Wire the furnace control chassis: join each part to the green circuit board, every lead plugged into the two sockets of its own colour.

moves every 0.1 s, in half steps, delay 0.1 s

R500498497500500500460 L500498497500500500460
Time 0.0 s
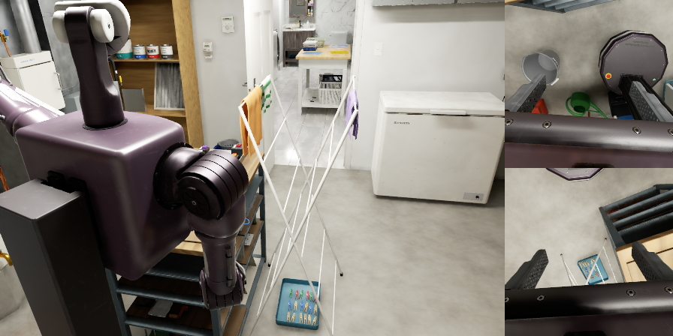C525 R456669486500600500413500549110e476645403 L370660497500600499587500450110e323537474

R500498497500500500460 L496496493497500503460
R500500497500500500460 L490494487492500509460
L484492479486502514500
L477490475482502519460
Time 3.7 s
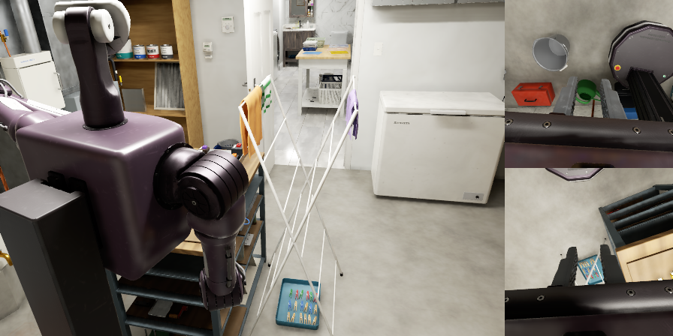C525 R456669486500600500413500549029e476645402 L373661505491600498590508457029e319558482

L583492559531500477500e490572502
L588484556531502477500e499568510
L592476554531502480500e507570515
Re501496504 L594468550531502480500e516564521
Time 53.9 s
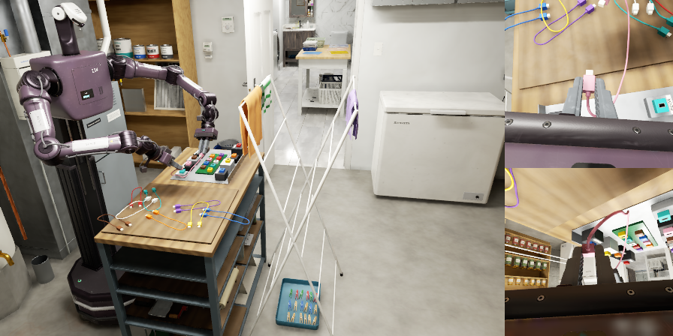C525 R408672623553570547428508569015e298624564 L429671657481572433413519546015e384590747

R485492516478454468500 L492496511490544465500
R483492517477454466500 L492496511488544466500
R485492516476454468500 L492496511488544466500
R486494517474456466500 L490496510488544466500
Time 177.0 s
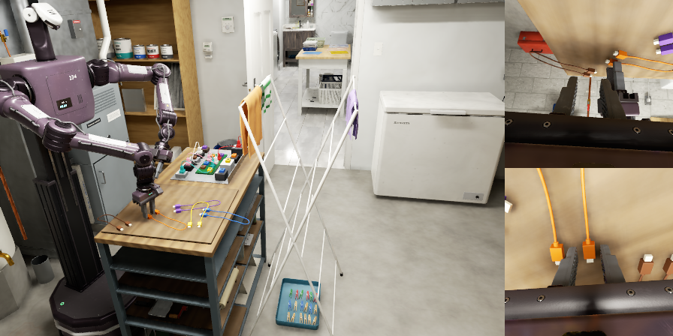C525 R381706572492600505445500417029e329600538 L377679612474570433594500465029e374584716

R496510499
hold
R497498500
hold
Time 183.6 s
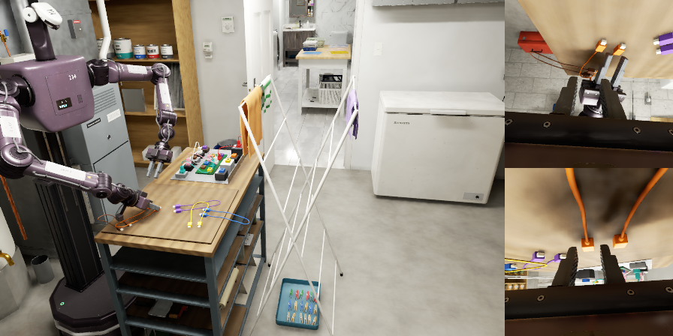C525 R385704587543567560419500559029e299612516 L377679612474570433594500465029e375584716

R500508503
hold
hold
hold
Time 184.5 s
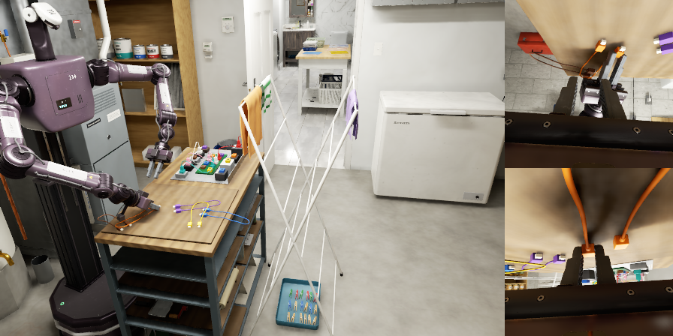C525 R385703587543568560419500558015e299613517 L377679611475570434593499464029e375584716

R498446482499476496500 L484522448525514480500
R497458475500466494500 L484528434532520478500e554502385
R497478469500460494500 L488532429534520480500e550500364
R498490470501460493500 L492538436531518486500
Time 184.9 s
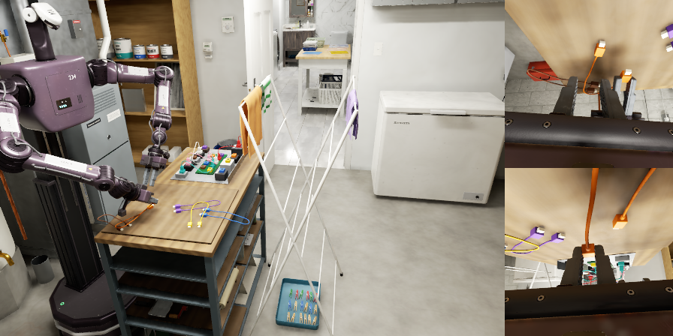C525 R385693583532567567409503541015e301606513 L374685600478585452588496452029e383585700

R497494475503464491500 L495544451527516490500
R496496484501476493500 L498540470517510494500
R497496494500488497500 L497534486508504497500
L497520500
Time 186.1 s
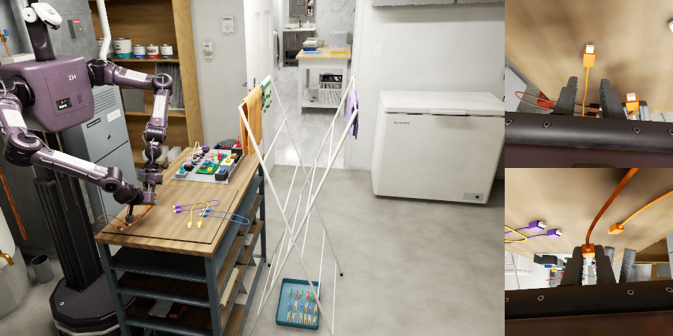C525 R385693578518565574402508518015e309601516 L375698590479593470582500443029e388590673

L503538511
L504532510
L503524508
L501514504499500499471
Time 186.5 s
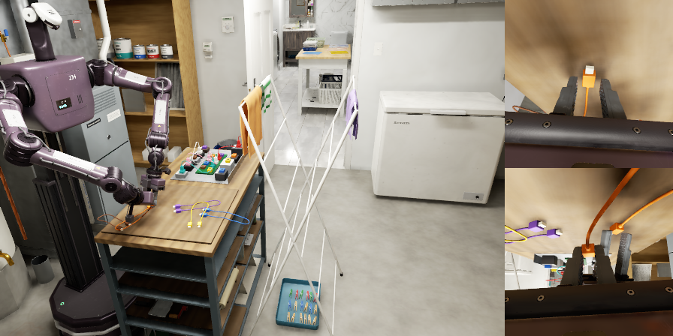C525 R385693578518565574402508518015e309601516 L376705592479593470582500443029e387593672

L499506501
hold
hold
hold
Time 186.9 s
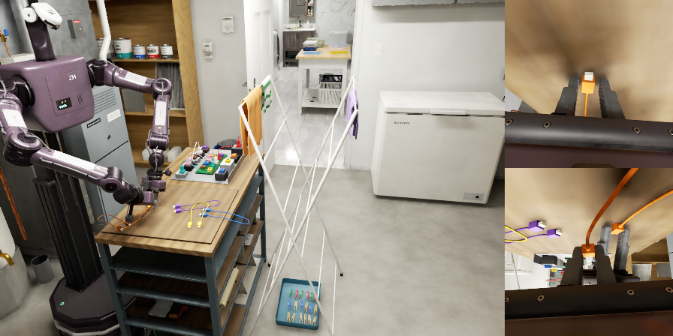C525 R385693578518565574402508518015e309601516 L376706592479593469582499443019e386594672

hold
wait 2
L501490507500502500500
L510474515500506500500
L523468528501512499500
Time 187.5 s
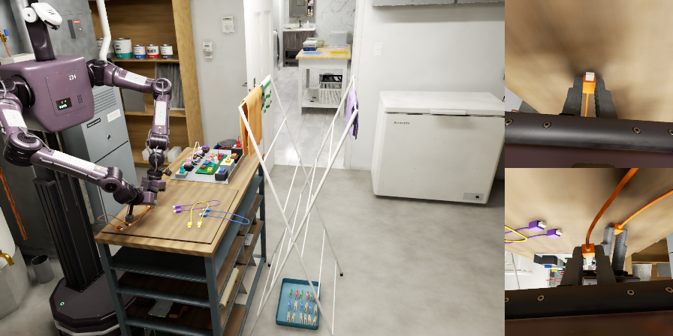C525 R385693578518565574402508518015e309601516 L376706592479593469582499442015e387593672

L536472543501518499500
L542482552501522501500
L546490556501524501500
L546498556500526500500
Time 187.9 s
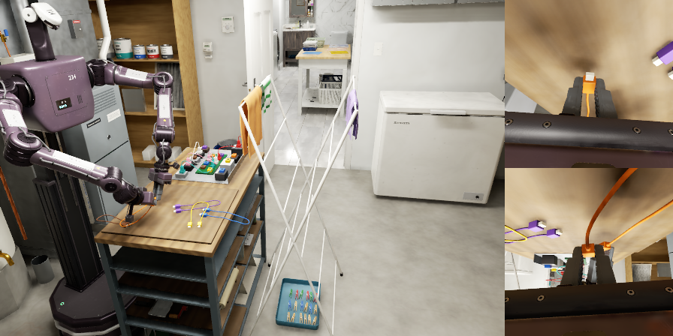C525 R385693578518565574402508518015e309601516 L383700601476593473574500433015e388587677

L546504556500526500500
L543510553500522500500
L540516548500520500500
L529522536500516500500
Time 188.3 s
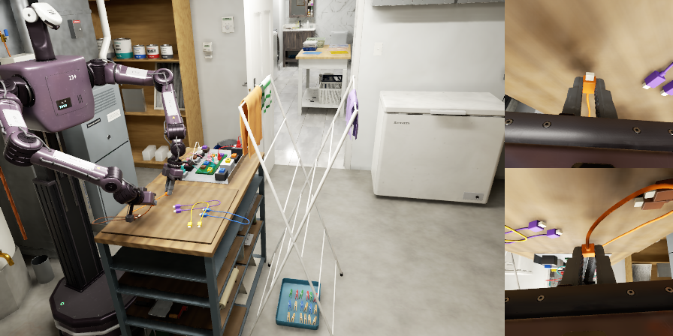C525 R385693578518565574402508518015e309601516 L395702615470593478559500419015e389584678

L514524520500510500500
L506520508501504499510
hold
hold
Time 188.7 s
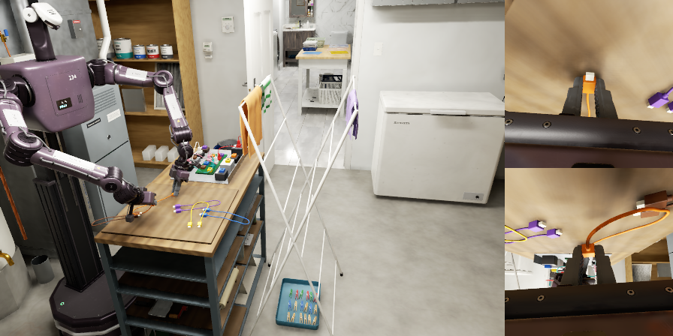C525 R385693578518565574402508518015e309601516 L398706619469593481553500415015e388586676

hold
hold
hold
L499498501503500494500
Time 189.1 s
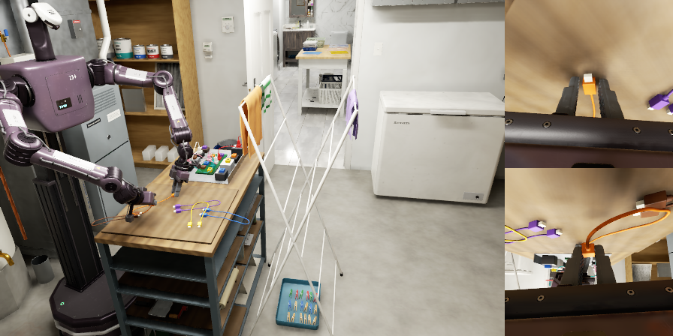C525 R385693578518565574402508518015e309601516 L398706618469593481553500415025e388586676

L497498500510500482500
L496498501518500470500
L496496501524500462500
L497496500525500457500
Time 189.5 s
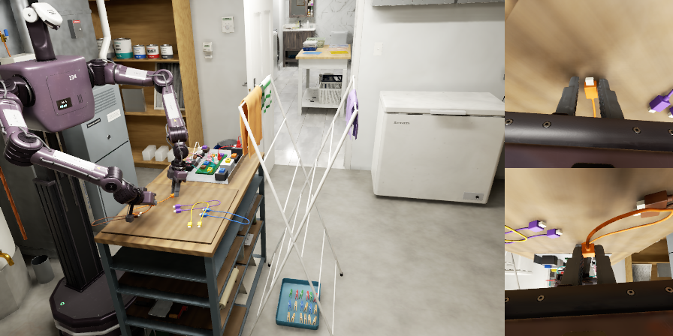C525 R385693578518565574402508518015e309601516 L398707619481597488553500415025e389584675

L497498500526500456500
L499498501526500456500e492516439
L500498500526500456500
L499498501526500456500e479536427
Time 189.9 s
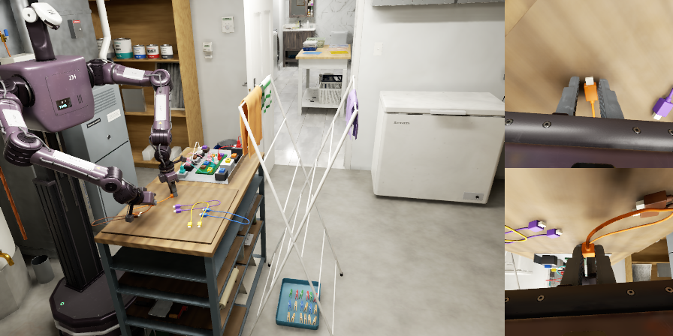C525 R385693578518565574402508518015e309601516 L398706619513599508553500415025e389583665

L499496501526500456500e471550427
L497496503526498456500
L499498501526500456500
L497498500524500462500
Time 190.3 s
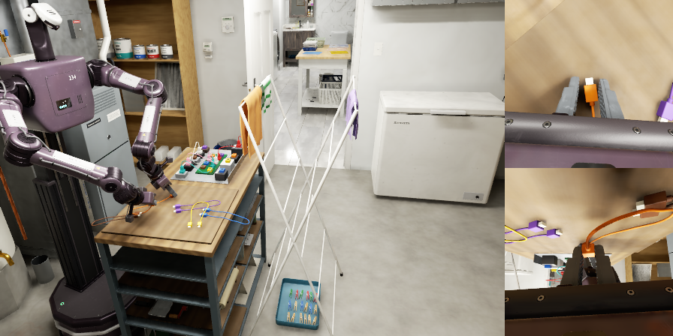C525 R385693578518565574402508518015e309601516 L398706619543586527553500415025e383592649

L496498501519500469500
L497498503513500479500
L500498503
hold
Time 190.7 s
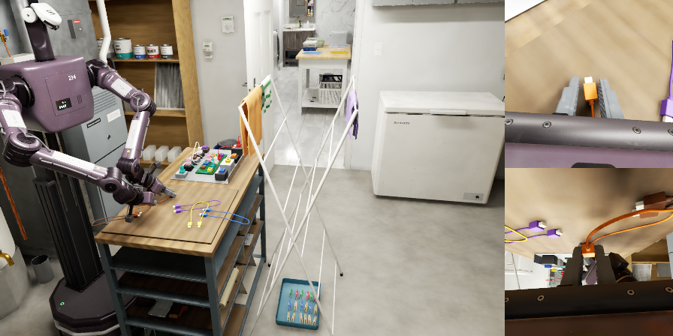C525 R385693578519565574402508518015e309601516 L398706618562568538553500415025e372602635

hold
hold
R499498501
hold
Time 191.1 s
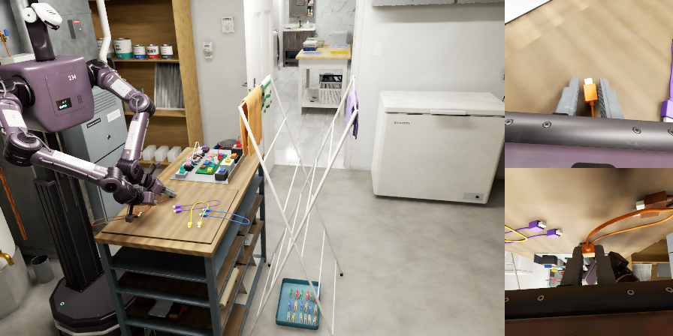C525 R385693578518565574402508518015e309601516 L398706618562568539553500415025e372602635

L499498504
hold
hold
hold
L493500499500488500500e486502480
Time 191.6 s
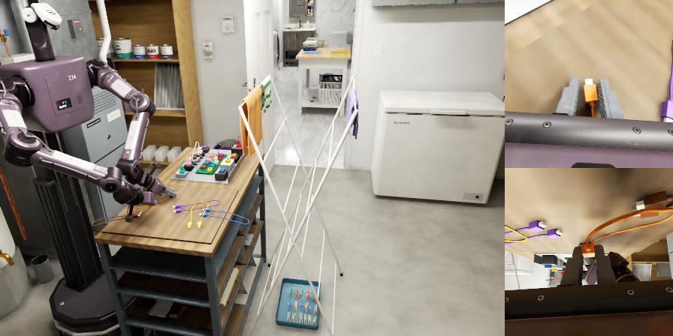C525 R385693578518565574402508518015e309601516 L398705619562568539553500415025e372602635

L489500494500476500500e471502464
L487498490500474500500e468500461
L490498493500478500500e471500466
L493498496499486499500e481500479
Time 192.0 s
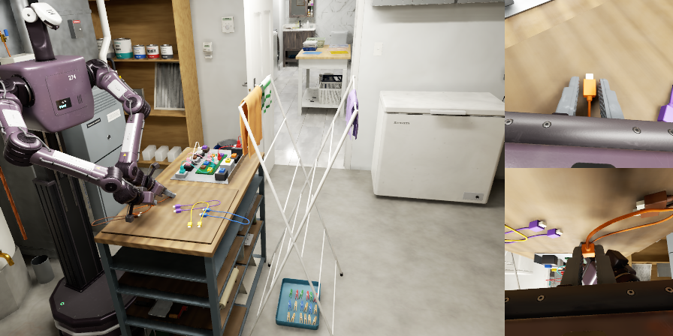C525 R385693578518565574402508518015e309601516 L396706617555568548566500425025e368602629

L497498500
L500498503500500500500
hold
L500498503500500500475
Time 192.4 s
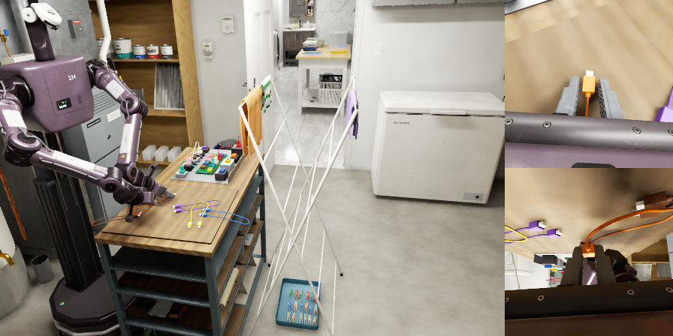C525 R385693578518565574402508518015e309601516 L396706616554568550569500427025e366602626

hold
hold
hold
hold
hold
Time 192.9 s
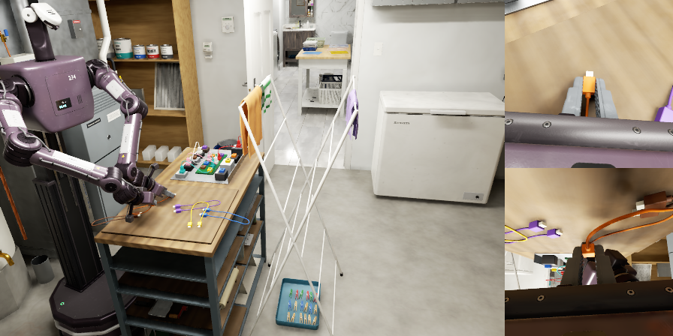C525 R385693578518565574402508518015e309601516 L396706616553568550569500427015e366602626

R499496501 L497496503499500501500
R499486501497500497500 L499482504493500507500
R499470499494498494500 L501464504489500514500
R500454492487492490500 L506442503482496524500
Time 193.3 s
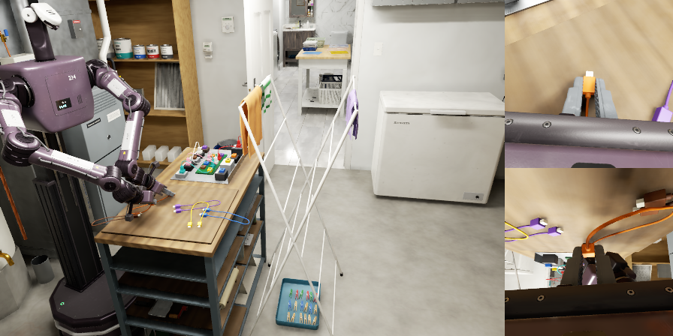C525 R385690577520566573402510517015e308600514 L396702617550573547568500427015e372596630

R503444483479482485500e507444482 L508426500475494531500
R505446474472470480500 L513422496473494533500
R510452467467460476500 L513430493475492531500
R512460465469456475500 L514444489478492529500
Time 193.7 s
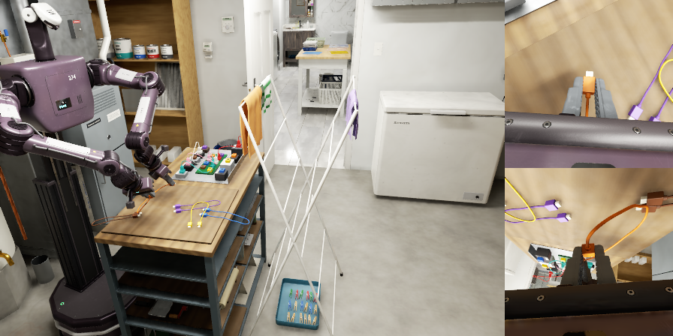C525 R387680572517575564403524498015e309590511 L398688616532588535571502430015e384581644

R514468463471454475500 L514454486479492524500
R514476463474452475500 L511462483480494523500
R515478464477450475500 L508466480482494521500
R518480467480450475500 L508470480483494520500
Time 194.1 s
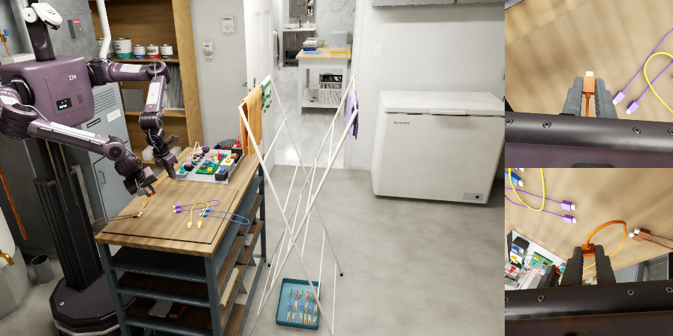C525 R390673564512584553417538459015e315578512 L402678612513597521574504433015e389572658

R519484469480450475500 L508474477483496520500
R521486470481450473500 L507478476482496519500
R524486470483450472500 L504480473482496519500
R522488471486450472500 L503482472482496519500
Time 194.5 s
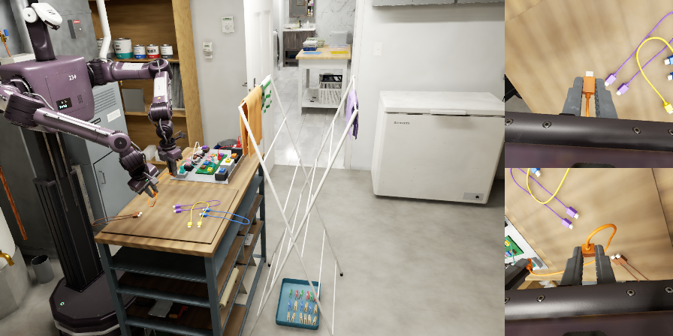C525 R395670557510589545448544426015e320570516 L404673606499600508576506435015e390571665

R522490474487448470500 L500484469482496519500
R527490476487450470500e514506514 L498486467480496517500
R528492477488450469500e513510513 L497486463479498519500
R528494480490450468500e510516510 L495486462478498520500
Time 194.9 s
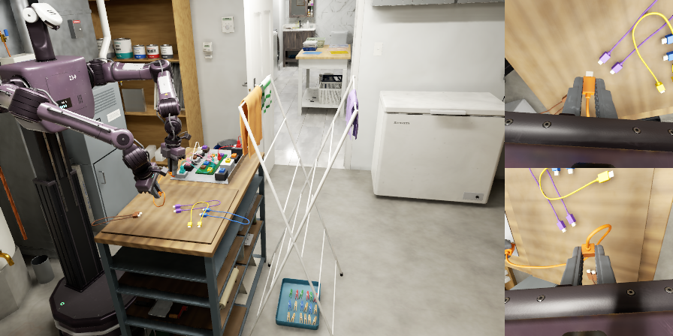C525 R402668551514590541491543410015e322567519 L404670599485599493577507436015e390572668

R530492481490452465500 L494488460478498520500
R530494484491454463500 L493490459476500519500
R534494486491456460500e503518500 L490490456475500517500
R534494488494458458500 L488492455473500519500
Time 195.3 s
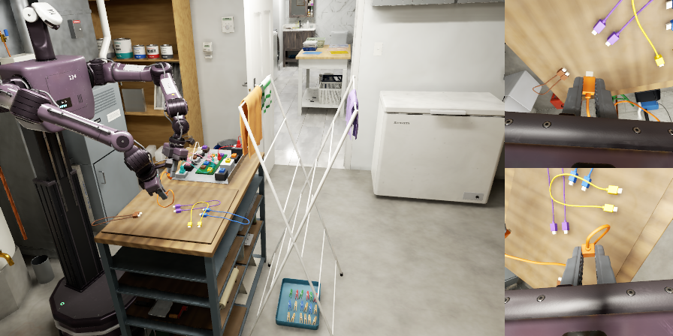C525 R410667547524587542539531413015e323569520 L403667589469591474576507435015e390576669

R534494491492460456500 L487492451470500519500
R535494493494462455500 L484492451472500517500
R534496497495468456500 L484494453473500516500
R527496501497476463500 L485494461476500513500
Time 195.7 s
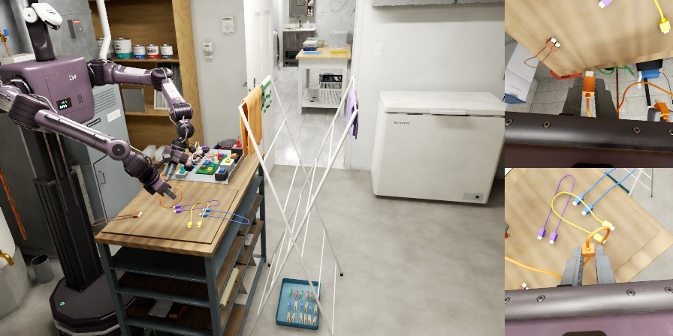C525 R418666546537580548567513427015e321571518 L402666579459581458575503434015e389580668

R518496501498486473500 L487496473482500510500
R507496501500494486500 L490498487490500504500
R500498503 L496498499
L497498503
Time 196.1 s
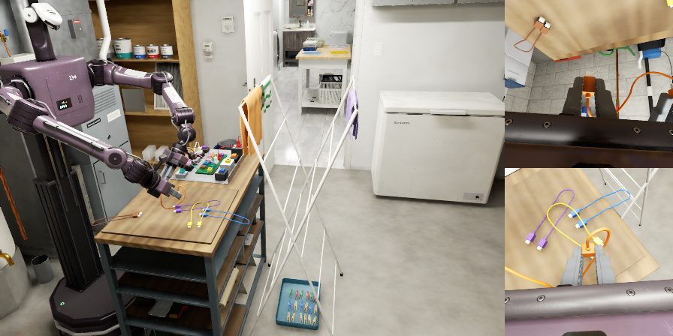C525 R422666546545573551574500433015e320575517 L400666573455573449575500434015e389585668

hold
hold
hold
R497498500500498500500
B500505503
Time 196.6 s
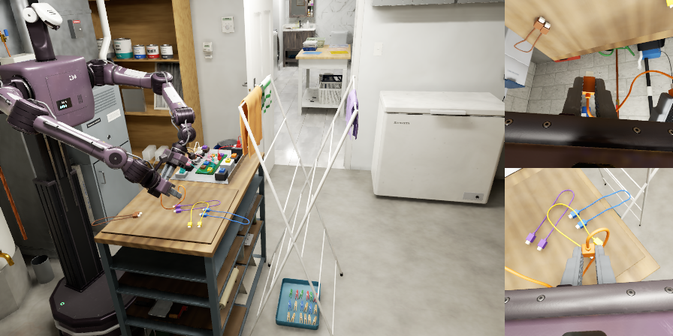C525 R422666546545573551574500433015e320575517 L400666574455573449575500434015e389585668

B500513509
B500522516
B501530523
R502496513 B501538529
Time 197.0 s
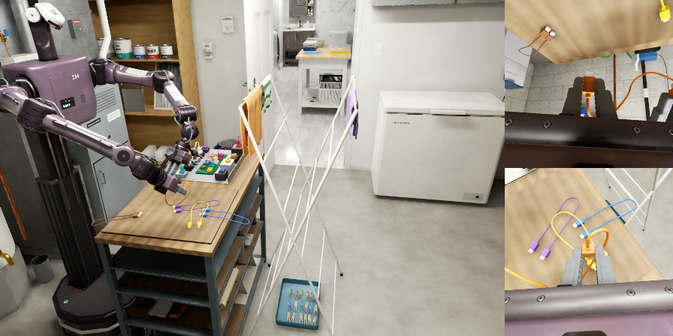C525 R427666556543573553577501436015e325575523 L404666583457574448577500436015e390585675

B500545534
B499551537
B500556540
B500558544
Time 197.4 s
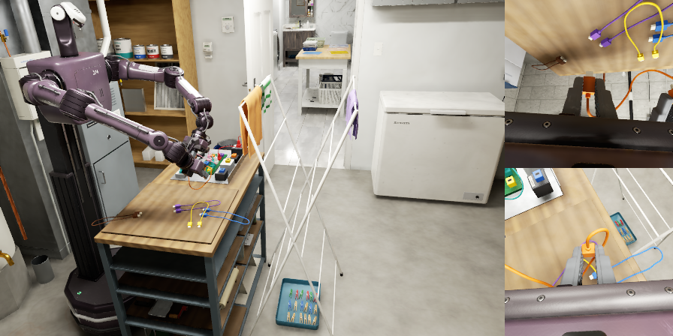C525 R446666599536573558584501446015e348574553 L420666623463573443584500446015e393585715

B499560546
B498561546
B499561546
B499559545
